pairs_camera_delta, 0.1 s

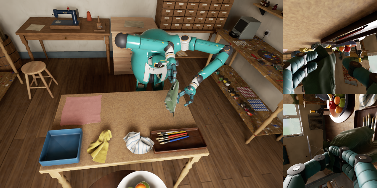R 196 -81 1003, 9 95 -30, -12 31 94, 0, tips 0 -3 143, 12 6 145, -12 7 146. L 299 64 1223, -59 77 -24, 73 38 -56, 47, tips 0 32 146, 12 -31 147, -12 -32 147. Base. Camera 1000, 7 -72 -69

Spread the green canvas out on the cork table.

R: position x=+0 y=+0 z=+0 thumb thumb_x=+0 thumb_y=+14 thumb_z=-8 index index_x=+0 index_y=-13 index_z=-6 middle middle_x=+0 middle_y=-13 middle_z=-7 | L: position x=-17 y=+3 z=+6 rotation rx=-2.3 ry=-7.7 rz=-0.2 grip=-1 thumb thumb_x=+0 thumb_y=+0 thumb_z=+0 index index_x=+0 index_y=+1 index_z=+0 middle middle_x=+0 middle_y=+0 middle_z=+0
